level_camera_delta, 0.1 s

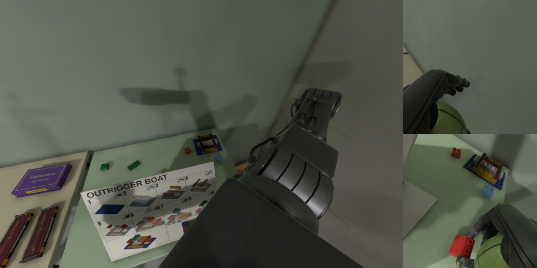R 150 641 257, -18 98 -6, -30 0 95, 15, tips 15 25 124, 15 66 125, 7 45 63, -10 42 56, -22 42 51. L -529 133 151, 23 37 90, 97 -4 -23, 96, tips 15 12 123, 21 -106 124, 4 -106 125, -13 -107 122, -28 -104 102. Base. Head -50 46. Camera 689, 0 72 70, 100 0 0

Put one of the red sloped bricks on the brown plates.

R502495510500500500485t502517496i502484495m500499500r500500501l500500500 L500500500500500500500 B500500500
